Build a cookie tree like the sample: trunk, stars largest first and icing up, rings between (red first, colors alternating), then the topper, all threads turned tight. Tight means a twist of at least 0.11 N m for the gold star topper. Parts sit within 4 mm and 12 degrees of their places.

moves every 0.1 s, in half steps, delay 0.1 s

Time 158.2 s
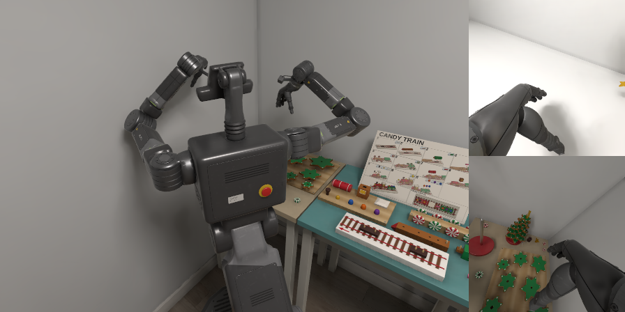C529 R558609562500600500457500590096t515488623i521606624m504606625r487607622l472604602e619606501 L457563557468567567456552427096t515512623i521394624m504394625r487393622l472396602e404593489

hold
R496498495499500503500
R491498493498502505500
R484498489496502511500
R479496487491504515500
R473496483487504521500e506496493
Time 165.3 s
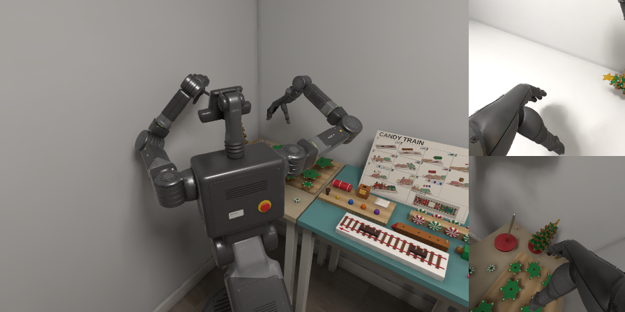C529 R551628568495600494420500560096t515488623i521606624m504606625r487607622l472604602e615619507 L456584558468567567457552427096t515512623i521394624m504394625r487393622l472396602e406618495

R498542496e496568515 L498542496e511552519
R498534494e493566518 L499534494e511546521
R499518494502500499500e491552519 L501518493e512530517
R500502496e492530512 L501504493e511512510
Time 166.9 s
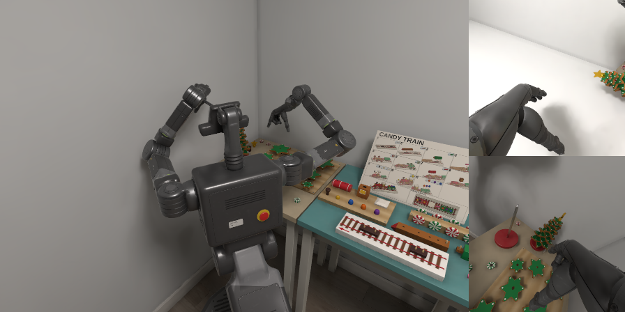C529 R552637568496600494420500560072t515488623i516604624m506545581r490540580l478539582e614636512 L457594557468567567456552427096t515512623i521394624m504394625r487393622l472396602e409631499

Rm500499495l500501487
Rt500501500i500498500r500501495 L498500496
Rt500507501i500493501l501500498 L504506500498500496500e497498499
Rt500509501i500490500 L513518505497500493500e492498497
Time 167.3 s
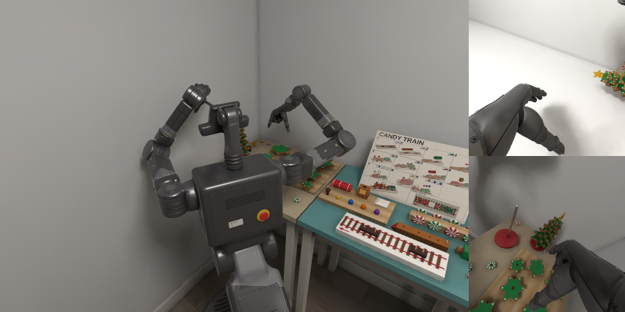C529 R552637568496600494420500560070t515488623i515603625m506543575r490540569l478539561e614636512 L457594557468567567456552427096t515512623i521394624m504394625r487393622l472396602e409631499

Rt500508501i500499499r500500499 L525534513495500485500e489496494
Rt500507500 L534552518493502479500e489500494
Rt500503500i500501499 L537568521489504474500e481506491
Rt500507501i500492501m500500499r500500499l500500499 L534578518485506471500e482520493
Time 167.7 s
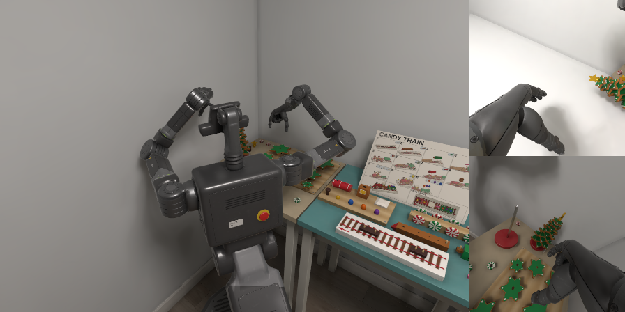C529 R551637568496600494420500560057t515498624i515596625m506543575r490540566l479539560e614636512 L461600560475572565461554425096t515512623i521394624m504394625r487393622l472396602e407630498

Rt500501500i500498500r500499500l500500499 L531582515485506470500e488540497
Ri500499500r500499500l501500500 L524586509484508468500e496562500
Rr500500501l500500501 L519588505484510468500e494578496
Rm500500501r500501500 L513590499482510469500
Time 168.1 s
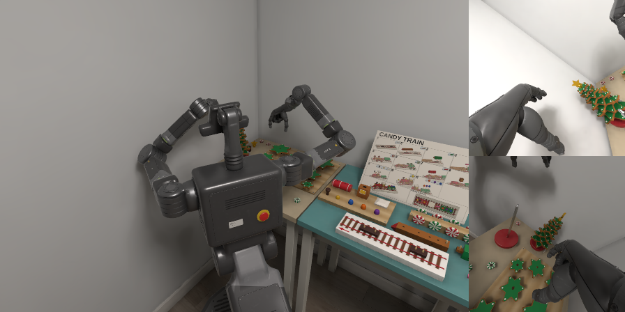C529 R551637568496600494420500560051t515502624i515592625m506543574r490540566l479539559e613636512 L469617563492582557468552421096t515512623i521394624m504394625r487393622l472396602e404637497

L505590491482512469500
L498594486482512469500e488600472
L490596478484512468500e484610459
L484598472483512466500
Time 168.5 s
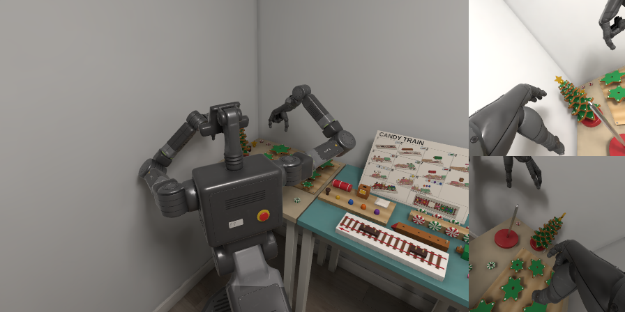C529 R552637568496600494420500560052t515501624i515592625m506543575r490541566l478539560e613636512 L471635562514587547473549417096t515512623i521394624m504394625r487393622l472396602e401655494

L472600464485512465500
L462600458488512466500
L454604448491508469500
L448600446493506473500
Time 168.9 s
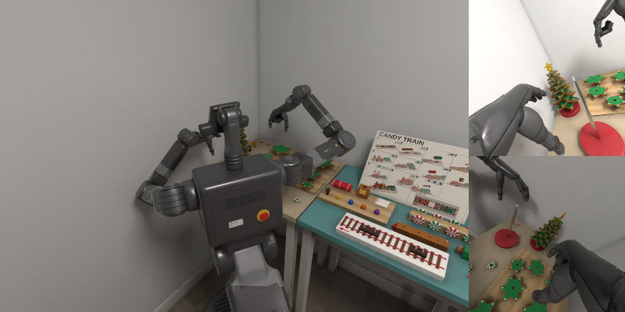C529 R551637568496600494420500560052t515501624i515592625m506543575r490541566l478539560e614636512 L466658555540585535478546414096t515512623i521394624m504394625r487393622l472396602e393681475

L444596441495502478500
L443592440497500482500
L442592436495498485500
L444592435494498487500
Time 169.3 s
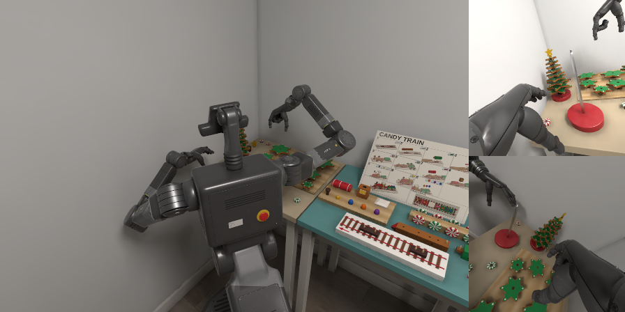C529 R551637568496600494420500560052t515501624i515592625m506543575r490541566l478539560e614636512 L458674545551580532483546413096t515512623i521394624m504394625r487393622l472396602e388690456

R494504507 L445590434494496492500
R486514519 L449592433492496492500
R473530542 L455592432492496492500
R460546563501500497500 L460596432490496491500
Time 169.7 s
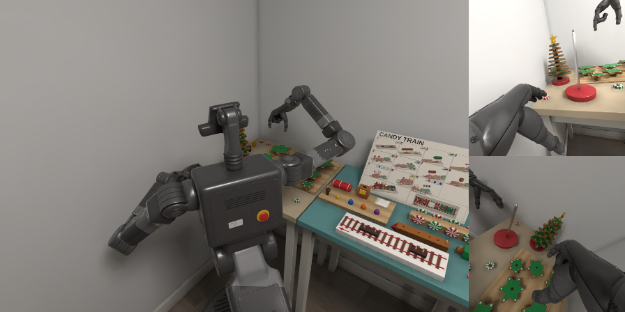C529 R551639570496600494420500560052t515501624i515592625m506543575r490541566l478539560e613636513 L447692532556577530488544411096t515512623i521394624m504394625r487393622l472396602e382692431

R450558581503498497500 L468602436485494491500
R448562586505498496500 L476602439482494488500
R445564589506500498500 L487606440478496484500
R445564589507500497500 L494608441476496480500
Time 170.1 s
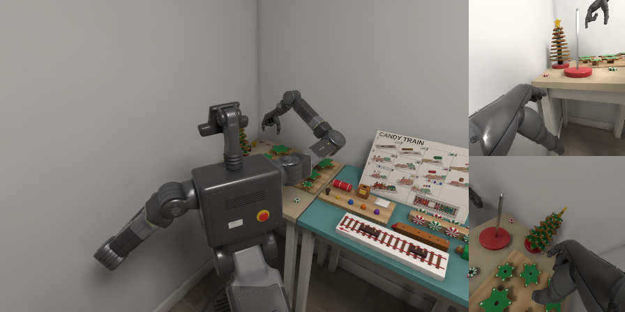C529 R542649584497600495419501559052t515501624i515592625m506543575r490541566l478539560e605640522 L441711519560576526494536407096t515512623i521394624m504394625r487393622l472396602e379688413

R444564587509500496500e440514548 L505608446475494478500
R445564589508498494500 L511610445474494476500
R446564587510498493500 L521608447474494474500
R446564587511498495500 L528608449473492473500
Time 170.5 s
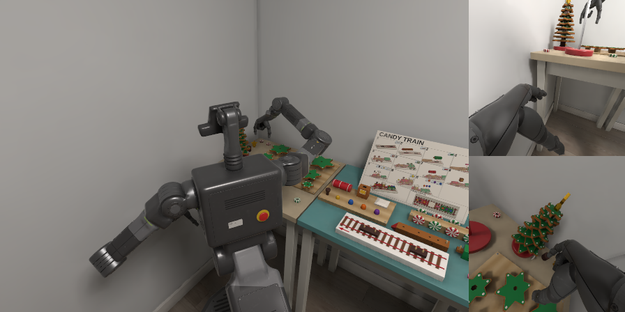C529 R532662602500600499419501558052t515501624i515592625m506543575r490541566l478539560e593643531 L442733508570569516502521402096t515512623i521394624m504394625r487393622l472396602e380688406

R445566585513500494500 L537606449474492470500
R443568584512500493500 L543606449474492470500
R443570579512498493500 L550602450476492469500
R446568571512498493500 L557598451477490471500
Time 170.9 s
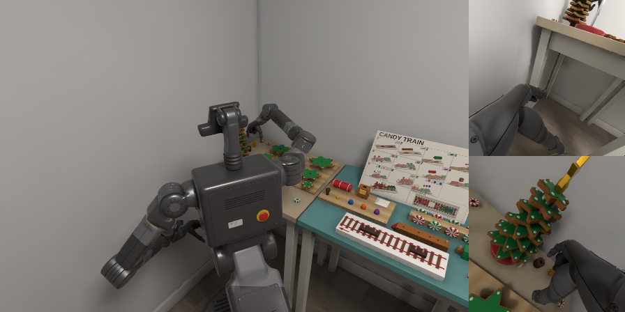C529 R521675619504600505418501558052t515501624i515592625m506543575r490541566l478539560e577647540 L449753498582556508509502400096t515512623i521394624m504394625r487393622l472396602e392697401

R461556550511498495500 L564594452477490471500
R478542529 L572592454477490473500
R492524512 L577588456480488474500
L579584457483486475500
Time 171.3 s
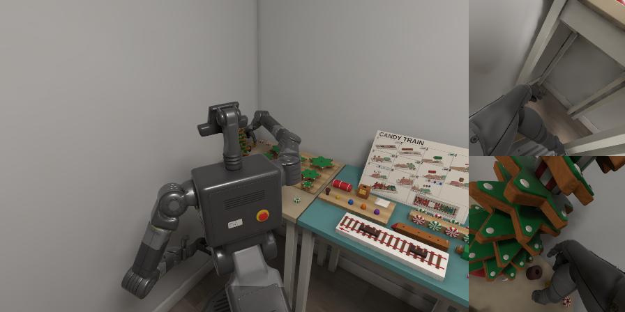C529 R513687630508599510417500556052t515501624i515592625m506543575r490541566l478539560e562649543 L461772488592539506514483402096t515512623i521394624m504394625r487393622l472396602e409708398

R500498500502500499500 L581582456483486477500
R499496498 L577576460487484480500
L561558469490486487500
L542540477495488493500e545508509
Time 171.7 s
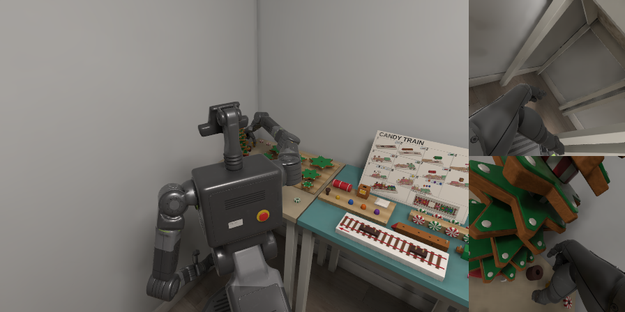C529 R513689631508599511417500556052t515501624i515592625m506543575r490541566l478539560e561649543 L477787481596525512519470407096t515512623i521394624m504394625r487393622l472396602e429714399

L519520489497494499500
L507508495
hold
hold
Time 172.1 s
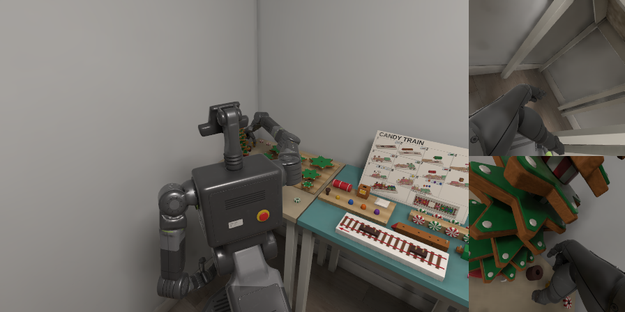C529 R513689631508599511417500556052t515501624i515592625m506543575r490541566l478539560e561649543 L483793478596522516523467409096t515512623i521394624m504394625r487393622l472396602e435716400

hold
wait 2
R498496501 L498500501
L499500503
hold
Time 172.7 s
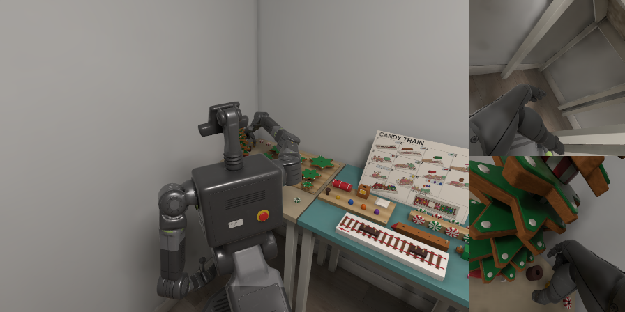C529 R513689631508599511417500556052t515501624i515592625m506543575r490541566l478539560e561649544 L482793478596522516523467409096t515512623i521394624m504394625r487393622l472396602e435716400

hold
hold
R501510497t500505500i500495500
R501524497t500511500i500490500
R502538499t500513500i500488500
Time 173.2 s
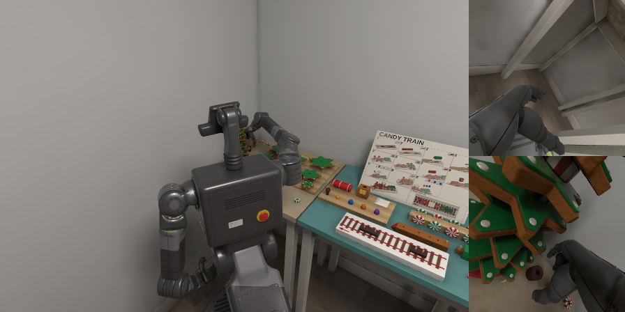C529 R513690631508599511417500556048t516503624i515589625m506543575r490541566l478539560e561649544 L483793478596522516523467408096t515512623i521394624m504394625r487393622l472396602e435716401

R500538500t500512500i500488500
R499530498t500511500i500488500
R499518498t500509500i500488500
Rt500508500i500489500
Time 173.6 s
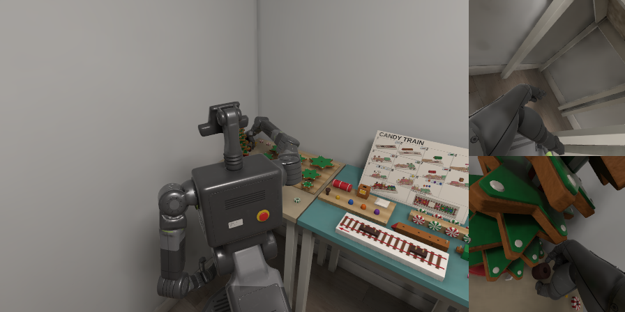C529 R514697631508599511417500556023t515520624i515572625m506543575r490541566l478539560e561653543 L483793478596522516523467409096t515512623i521394624m504394625r487393622l472396602e435716401

R499498498t500509500i500495500
R499484498t500499500i500499500
R499468498t500505499i501492498m500500498r500500499l501500498e508480503
R504446494t501512497i502483495m500500497r500500497l501500497
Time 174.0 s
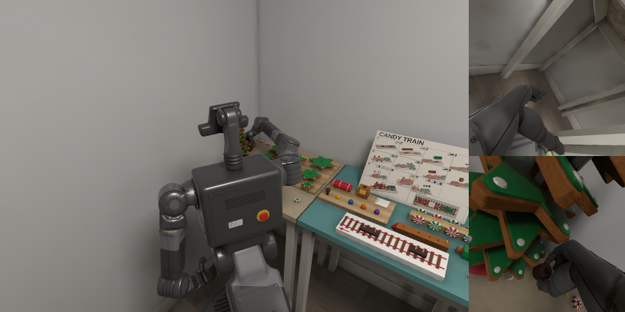C529 R514696631508599511417500556019t515522625i515569626m506543575r490541566l478539560e561653543 L483793478596522516523467409096t515512623i521394624m504394625r487393622l472396602e435716401

R511428484t501518495i502481494m500500497
R524410470500498500500t501518495m500500497r500500497l501500497
R534402457500496500500t502520494i503481494m500500497r500500497
R539400448500496500500m500500497l501500498
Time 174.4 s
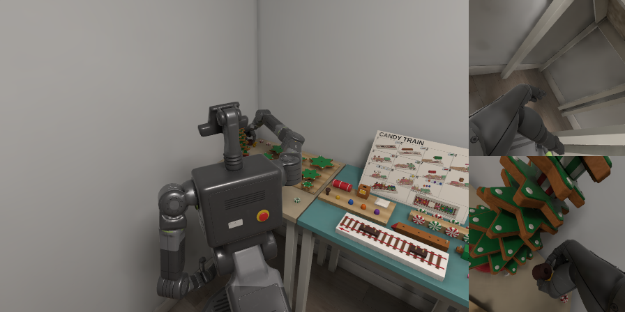C529 R517682627508599512417500556016t515524624i515566625m506544571r490540563l479539556e566648543 L483793478596522516523467409096t515512623i521394624m504394625r487393622l472396602e435716400

R535402441500496500500m500500497r500500497l500500498
R526404434500494500500t501519495m500500497l500500498
R516408426498494501500
R503412416498494501500m500500497r500501497l500501498e548470479
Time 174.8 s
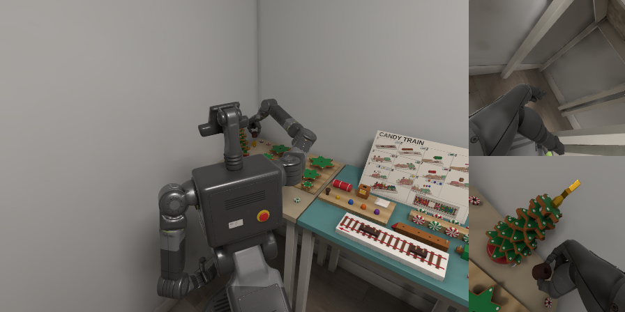C529 R523661614507599513415499553016t515524624i516566625m506544567r490540560l479539554e581642538 L483793478596522516523467408096t515512623i521394624m504394625r487393622l472396602e435716400

R493420409497494499500e541470480
R481426406499492498500
R472430405497490499500t502519495m500501498r500501499l500501499
R463436405498488501500
